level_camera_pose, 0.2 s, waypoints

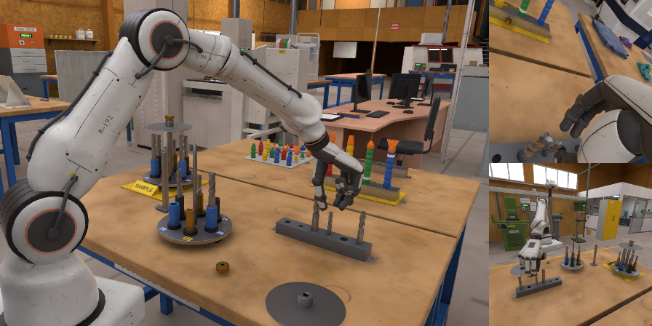R 258 405 1022, 0 100 0, 93 0 37, 31, tips 22 40 176, 34 92 178, 9 93 178, -14 57 94, -31 55 85. Base. Camera 539, 1 28 96, 100 -3 0
R565601505500600500593500537031t500500500i500500500m500500500r500500500l500500500 B500500500

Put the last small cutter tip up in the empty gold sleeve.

R564601506500600500593500537031m500501500
